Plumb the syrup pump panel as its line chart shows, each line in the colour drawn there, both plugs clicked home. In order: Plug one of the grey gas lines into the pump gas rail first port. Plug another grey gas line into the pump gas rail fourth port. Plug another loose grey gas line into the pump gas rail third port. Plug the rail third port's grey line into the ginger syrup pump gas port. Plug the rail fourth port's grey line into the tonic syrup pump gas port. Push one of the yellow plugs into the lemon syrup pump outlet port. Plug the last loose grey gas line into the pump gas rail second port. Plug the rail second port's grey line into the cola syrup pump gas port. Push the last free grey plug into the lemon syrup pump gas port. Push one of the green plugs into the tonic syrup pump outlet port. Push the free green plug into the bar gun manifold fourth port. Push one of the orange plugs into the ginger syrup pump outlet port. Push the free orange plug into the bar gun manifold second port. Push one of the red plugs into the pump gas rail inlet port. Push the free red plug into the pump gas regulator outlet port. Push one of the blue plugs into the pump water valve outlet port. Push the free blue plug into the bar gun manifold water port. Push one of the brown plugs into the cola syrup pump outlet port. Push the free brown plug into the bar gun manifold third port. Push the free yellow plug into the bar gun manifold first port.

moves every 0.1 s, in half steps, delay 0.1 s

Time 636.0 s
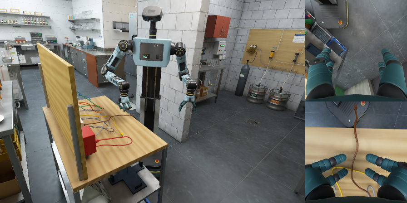C523 R449653560500600501565501424037t519473611i519526611m481527611r481473611e402587619 L581646564500600500600500493112t519566631i519434631m481434631r481566631e578591640

hold
hold
hold
R509514506500496500500t500503498i500496498m500497498r500503498
R517532514500492500500
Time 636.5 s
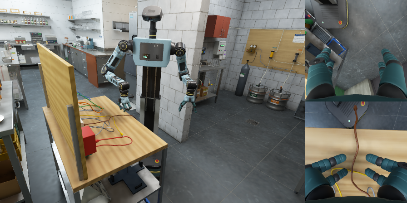C523 R449654560501600500565500424037t519473611i519526611m481527611r481473611e402587619 L581646564500600500600500493112t519566631i519434631m481434631r481566631e578591640

R528558521500486498500t500503499i500496499r500503499
R533574526502484499500t500505500i500495500m500496500r500504500
R528576521500486498500m500495500r500505500
R517566514t500501500i500499500m500499500r500501500
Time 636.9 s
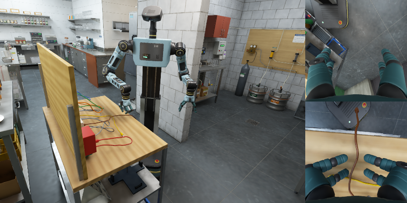C523 R453662563501600501570500428028t519477609i519522609m481524609r481477609e405589619 L581645564500600500600500493112t519566631i519434631m481434631r481566631e578591640

R506548508t500503498i500495497m500495497r500505497
R501532504t500501500i500499500m500498500r500502500
R500518502m500498500r500501500
hold
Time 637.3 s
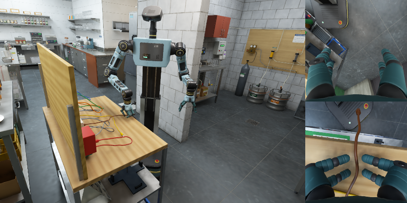C523 R455672564501600501572500431021t519481608i519518608m481519608r481481608e409590619 L581646564500600500600500493112t519566631i519434631m481434631r481566631e578591640

hold
hold
Rt500505500i500495500m500495500r500505500
hold
Rt500505500i500495500m500495500
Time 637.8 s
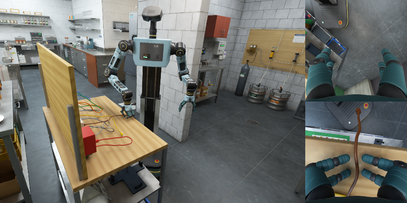C523 R455673564502600501572500431020t519482609i519518609m481518609r481482609e409591619 L581646564500600500600500493112t519566631i519434631m481434631r481566631e578591640

Rt500505500i500495500m500495500r500505500
Rt500505500i500495500m500495500r500505500
Rt500505500i500495500m500495500r500505500
Rt500505500i500495500m500495500r500505500
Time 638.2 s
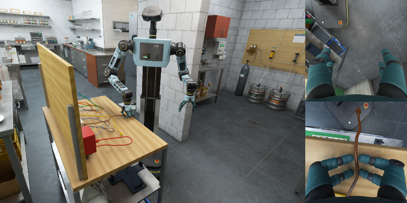C523 R455673564502600501572500431007t519489609i519511609m481512609r481488609e409591619 L581646564500600500600500493112t519566631i519434631m481434631r481566631e578591640

Rt500505500i500495500m500495500r500505500
Rt500506499i500495499m500495500r500505500
Rt500501499i500499499m500495500r500505500
Rm500495500r500505500
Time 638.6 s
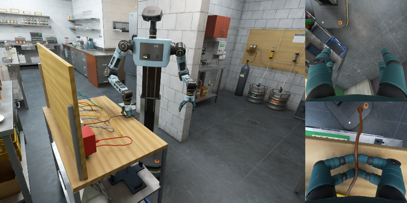C523 R455673564502600501572500431001t519492611i519509611m481507609r481493609e409591619 L581646564500600500600500493112t519566631i519434631m481434631r481566631e578591640

Rm500494499r500506499
Rt500502498m500498498r500502498
Rt500508494i500490492m500490491r500510491
Rt500513489i500482484m500483482r500518482
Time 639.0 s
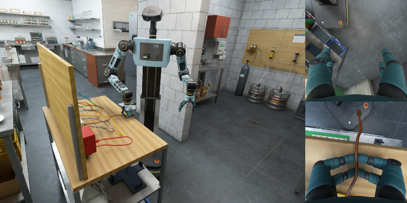C523 R455672564502600501572499431001t519492610i519509610m481506611r481494611e409591619 L581646564500600500600500493112t519566631i519434631m481434631r481566631e578591640

Rt500515485i500478477m500478475r500522475
Ri500479479m500479477r500521477
R500494502
R500490502t500514487r500520478
